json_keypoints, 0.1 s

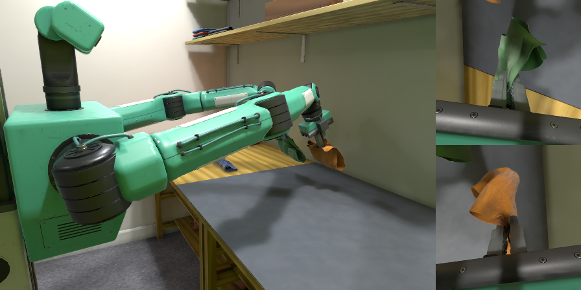R 876 -44 168, 45 -6 -89, 88 -12 46, 6. L 847 126 170, 45 -6 -89, -88 12 -46, 6. Base. Camera 17 -779 443, 48 84 -25, 87 -50 0
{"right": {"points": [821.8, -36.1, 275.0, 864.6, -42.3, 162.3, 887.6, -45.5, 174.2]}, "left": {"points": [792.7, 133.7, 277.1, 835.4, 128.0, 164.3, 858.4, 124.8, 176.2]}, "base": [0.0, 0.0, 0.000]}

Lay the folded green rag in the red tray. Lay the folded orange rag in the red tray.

{"right": {"points": [820.9, -34.6, 275.3, 864.7, -41.1, 163.1, 885.9, -44.0, 174.2]}, "left": {"points": [792.0, 135.0, 277.5, 835.3, 129.0, 165.1, 857.3, 126.0, 176.5]}, "base": [14.8, 42.4, 0.016]}
